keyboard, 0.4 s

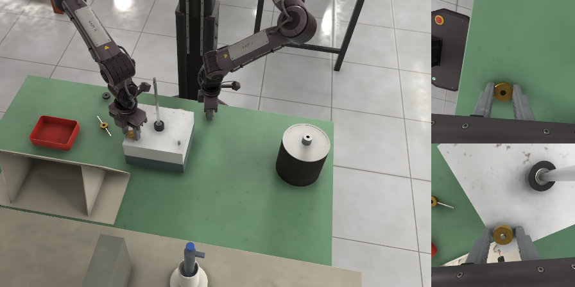R -227 1131 879, 0 100 0, 85 0 -52, 38. L 26 1250 1072, -1 100 1, 2 1 -100, 27. Base. Camera 2025, 3 80 60, 100 -4 0

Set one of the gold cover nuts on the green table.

R> x22 L> z11
